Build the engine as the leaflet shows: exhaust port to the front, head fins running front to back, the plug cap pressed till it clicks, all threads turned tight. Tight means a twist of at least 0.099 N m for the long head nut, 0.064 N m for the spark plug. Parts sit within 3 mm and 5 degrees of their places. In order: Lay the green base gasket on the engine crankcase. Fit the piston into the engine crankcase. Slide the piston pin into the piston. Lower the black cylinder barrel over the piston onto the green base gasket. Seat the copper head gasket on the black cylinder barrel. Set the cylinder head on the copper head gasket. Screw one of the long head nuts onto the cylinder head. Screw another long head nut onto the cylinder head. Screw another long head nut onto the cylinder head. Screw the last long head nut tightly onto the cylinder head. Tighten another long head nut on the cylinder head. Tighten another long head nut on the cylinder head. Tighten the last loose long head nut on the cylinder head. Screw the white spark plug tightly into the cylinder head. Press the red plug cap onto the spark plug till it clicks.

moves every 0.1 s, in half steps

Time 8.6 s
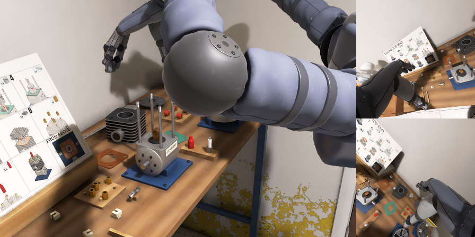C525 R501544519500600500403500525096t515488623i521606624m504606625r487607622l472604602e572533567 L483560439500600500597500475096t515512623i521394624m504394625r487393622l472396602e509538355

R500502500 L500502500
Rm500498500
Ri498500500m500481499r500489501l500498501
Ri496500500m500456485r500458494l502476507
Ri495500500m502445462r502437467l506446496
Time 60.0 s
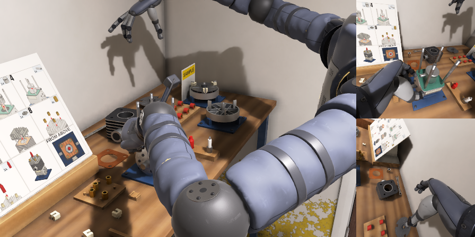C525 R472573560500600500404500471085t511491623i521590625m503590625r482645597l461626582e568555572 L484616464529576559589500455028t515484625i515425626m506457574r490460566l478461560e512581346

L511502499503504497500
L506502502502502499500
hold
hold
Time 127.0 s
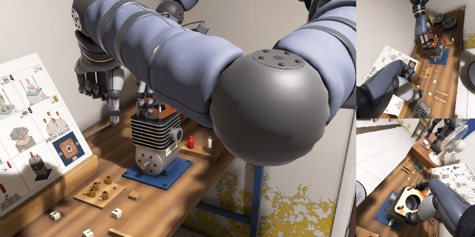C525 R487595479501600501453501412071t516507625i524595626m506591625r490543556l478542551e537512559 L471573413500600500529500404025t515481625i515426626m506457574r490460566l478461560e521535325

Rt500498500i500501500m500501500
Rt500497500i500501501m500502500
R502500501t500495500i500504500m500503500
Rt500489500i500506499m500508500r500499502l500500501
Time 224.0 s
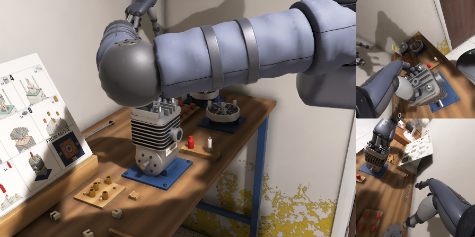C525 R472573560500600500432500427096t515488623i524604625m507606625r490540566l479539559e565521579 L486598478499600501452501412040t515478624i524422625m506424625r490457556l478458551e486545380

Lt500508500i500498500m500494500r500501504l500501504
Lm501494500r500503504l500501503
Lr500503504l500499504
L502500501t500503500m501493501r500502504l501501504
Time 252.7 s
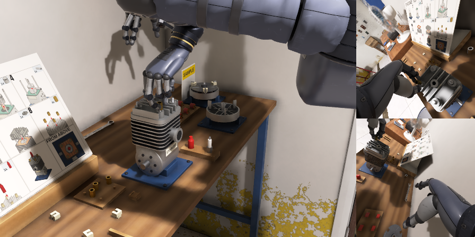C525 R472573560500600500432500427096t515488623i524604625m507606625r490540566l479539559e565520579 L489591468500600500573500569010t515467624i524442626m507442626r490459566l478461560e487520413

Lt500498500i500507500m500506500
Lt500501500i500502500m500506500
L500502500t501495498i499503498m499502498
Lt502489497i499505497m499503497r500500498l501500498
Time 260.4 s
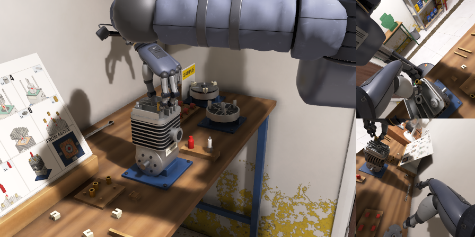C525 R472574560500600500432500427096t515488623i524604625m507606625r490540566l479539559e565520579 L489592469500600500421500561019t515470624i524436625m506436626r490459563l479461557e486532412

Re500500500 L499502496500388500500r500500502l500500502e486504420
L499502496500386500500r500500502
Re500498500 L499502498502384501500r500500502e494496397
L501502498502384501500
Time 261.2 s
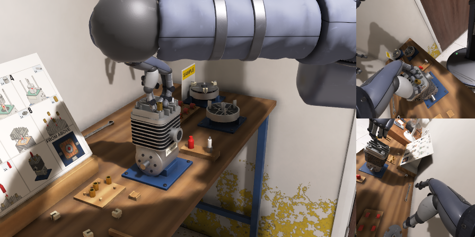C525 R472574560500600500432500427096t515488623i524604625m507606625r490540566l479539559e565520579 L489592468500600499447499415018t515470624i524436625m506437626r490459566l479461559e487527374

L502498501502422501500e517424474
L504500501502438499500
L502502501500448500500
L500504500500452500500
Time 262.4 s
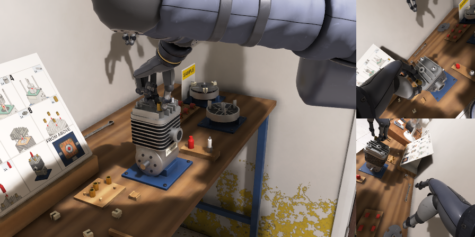C525 R472573560500600500432500427096t515488623i524604625m507606625r490540566l479539559e565520579 L489592468501600500578499437018t515470624i524436625m506437626r490459566l479461559e487519378

L501502502499386502500e488504613
L502504501500384500500
L500502500498384499500e501514606
L502504501496384499500e508508602
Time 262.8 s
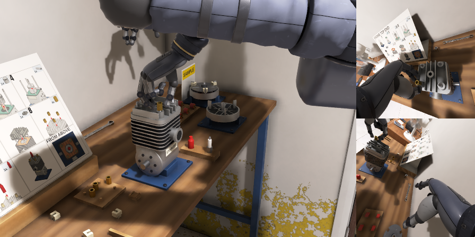C525 R472573560500600500432500427096t515488623i524604625m507606625r490540566l479539559e565520579 L489592468500600501599500517018t515470624i524436625m506437626r490459566l479461559e485522400

L502504501498386499500e517480591
L504502501498418499500e516468562
L502500501498464499500
hold
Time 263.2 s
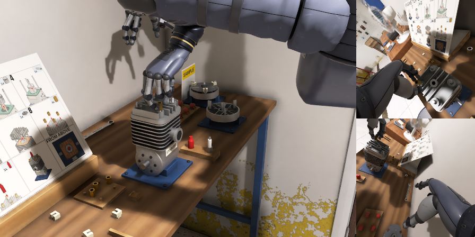C525 R472574560500600500432500427096t515488623i524604625m507606625r490540566l479539559e565520579 L489591469500600500573500569018t515470624i524436625m506437626r490459566l479461559e488520414

hold
L498502499
hold
hold
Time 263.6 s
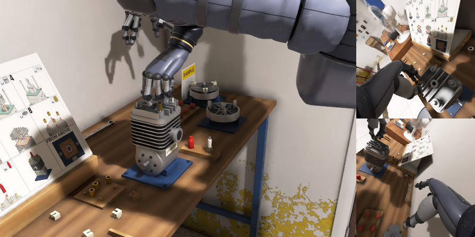C525 R472573560500600500432500427096t515488623i524604625m507606625r490540566l479539559e565520579 L489592468500600500573500569018t515470624i524436625m506437626r490459566l479461559e488520414

Lm500501500
Lt500496500i500505500m500505500
L501502498m500506500
Lt500496500i500505500m500506500
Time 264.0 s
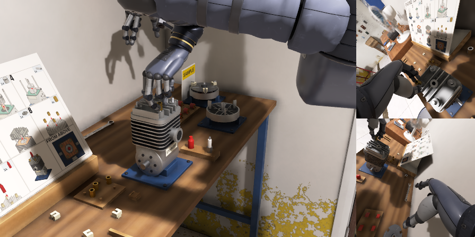C525 R472573560500600500432500427096t515488623i524604625m507606625r490540566l479539559e565520579 L489592468500600500573500568012t515467624i524440625m506441626r490459566l479461559e488520414

Lt500496500i500505500m500506500
Lt500501500i500505500m500501499
Li500505500
Lt500496499i499501499m500504498
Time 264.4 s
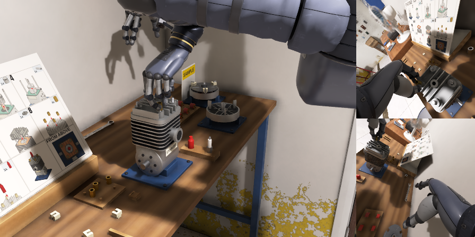C525 R472573560500600500432500427096t515488623i524604625m507606625r490540566l479539559e565520579 L489592468500600500573500569009t515468625i524444626m506443625r490459566l479461559e488520414

Lt501490497i499503498m500506498r500500499l500499499
Lt501491498r500500497l501500497
Lt501491498i499504499m499506498l501499497
L500502500500530500500t500491498r500500497
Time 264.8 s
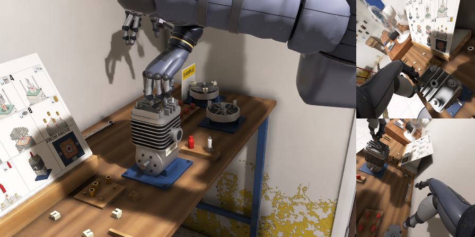C525 R472573560500600500432500427096t515488623i524604625m507606625r490540566l479539559e565520579 L489592468500600500573500568007t515466624i524444625m506444626r490459563l479461557e488520414

L500502500502576501500r500500497l501499498e497472458
L501502498502606501500i499505498l500500498
L499502498500614500500t500490497r500500497l500500498e495466410
L499504498500614500500t500489496m500506497l500500498
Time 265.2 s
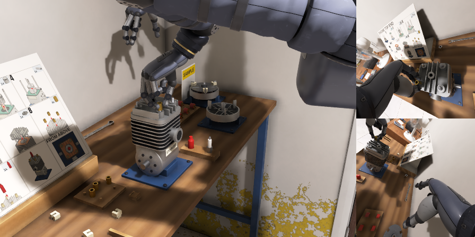C525 R472573560500600500432500427096t515488623i524604625m507606625r490540566l479539559e565520579 L489592468500600500600500507006t516466625i524444625m506445625r490459560l479460554e487514401

L499502498500614500500t500487496i499506498m500507497r500499497l500499498e506480394
L499502498500614500500l500499498
L499502498500612500500t499487496r500499498e516486401
L499502498502596499500r500499498l500499499e519478429
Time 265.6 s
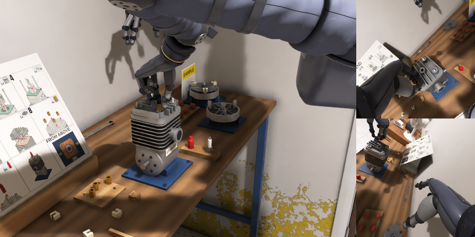C525 R472573560500600500432500427096t515488623i524604625m507606625r490540566l479539559e565520579 L489592468500600499571499430006t516465624i524444626m506445625r490458557l478459552e488512379

L499502498502574499500
L498504499501558498500e514464485
L498504499501552498500e516446509
L498502499500550500500
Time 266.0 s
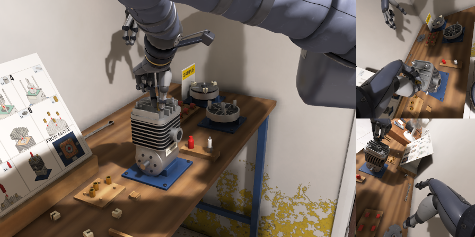C525 R472573560500600500432500427096t515488623i524604625m507606625r490540566l479539559e565520579 L489592468500600499529499404006t516465624i524444626m506445626r490458556l478459551e491504376

L496502499500546500500e505486503
L496502501500540500500e491540473
L496502499500540500500e484576460
L496502499501542498500e485586465
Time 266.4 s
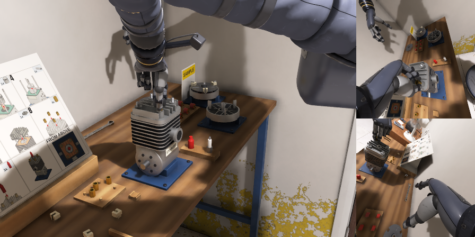C525 R473573560500600500432500427096t515488623i524604625m507606625r490540566l479539559e565520579 L489592468499600499497499400005t515465624i524443626m506446625r490458556l478459551e490510373

L498502499501544498500e488584476
L499502502500558500500e488600493
L498504499500580500500e486608515
L498504499500596500500
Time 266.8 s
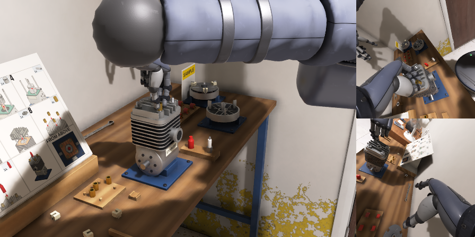C525 R473573560500600500432500427096t515488623i524604625m507606625r490540566l479539559e565520579 L489592468499600500454500411004t515464624i524443626m506447625r490458556l478459551e487531372

L498504499498608499500
L499502502498614499500t498490496i498509496r500499500
L499502502498616499500e491504605
L500502500498616499500e497486611
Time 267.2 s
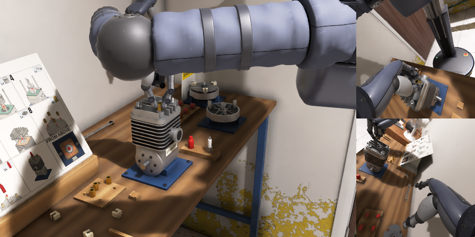C525 R472574560500600500432500427096t515488623i524604625m507606625r490540566l479539559e565520579 L489592469499600501404499473003t516463624i525444625m506447625r490457556l478458551e484538390

L500502500498616499500e503478606
L500502500498616499500
L500502500499616502500e512470586
Re498486499 L500502500498598501500i497507498e513456566
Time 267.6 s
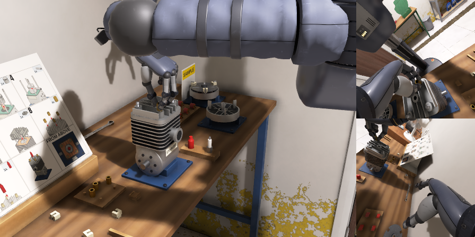C525 R472573560500600500432500427096t515488623i524604625m507606625r490540566l479539559e565520579 L489592469500600501417499555003t515463623i525444625m506447625r490457556l478458551e486534411

L500502500498554499500
hold
hold
L499502498499500502500
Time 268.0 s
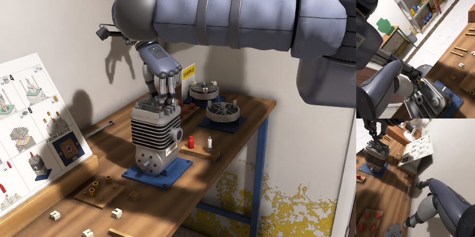C525 R472573560500600500432500427096t515488623i524604625m507606625r490540566l479539559e565520579 L489592469501600500432500573003t515463623i524443626m505447625r490457556l478458551e487531415

hold
hold
hold
hold
hold
hold
hold
hold
hold
hold
Lt498491497m500505497
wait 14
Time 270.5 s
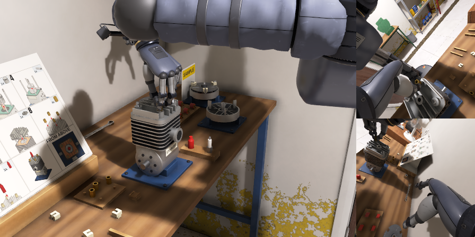C525 R472573560500600500432500427096t515488623i524604625m507606625r490540566l479539559e565520579 L489592469500600500432500574003t515463624i524443626m505447625r490457556l478458551e487531415

Lt497491497i498509497
hold
Lt498494498i499506498m500504498
Lt500498499i500501499m500501499
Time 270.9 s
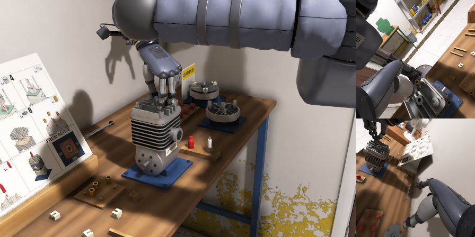C525 R472573560500600500432500427096t515488623i524604625m507606625r490540566l479539559e565520579 L489592469500600500432500573004t514464624i524443626m505447625r490457556l478458551e487531415

Lt501501500i500499500m500499500
Lt501502500i500497500m500498500
Lt500503500i500496500m500496500
Lt500504500i500495500m500494500
L500502500i499495500m501491500r500502504l500501504
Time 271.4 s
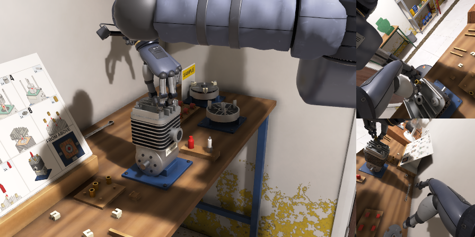C525 R472573560500600500432500427096t515488623i524604625m507606625r490540566l479539559e565520579 L489592469500600500432500573012t515467624i524439626m505442625r490457556l478458551e487531415

Lm501492501r500501504l500501503
L500502500500490500500t500501501i500499500m501496501r500503504l501502506
L500502500502448501500r500501505e493500471
L500502500502406501500m500501500r500501505l500500503
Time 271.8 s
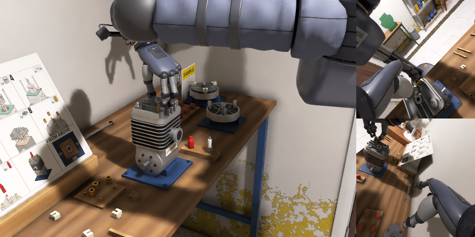C525 R472574560500600500432500427096t515488623i524604625m507606625r490540566l479539559e565520579 L489592469499600500421499562019t515469624i524436626m506435626r490460562l479461557e486531413

L499502498500388500500r500499503l500500502e486506420
L499502496501384498500r500500502
Re498496499 L499502496502384499500e494494397
L501502498502384501500
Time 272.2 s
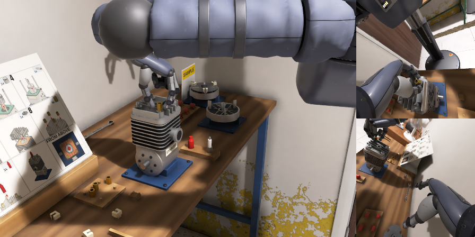C525 R472574560500600500432500427096t515488623i524604625m507606625r490540566l479539559e565519579 L488592468499600500402499482018t515469625i524436626m506436626r490460565l478461559e484533394

L502500501500384500500e509478395
L502500499502388499500
L502500499502396499500e517458420
L502498499502406501500
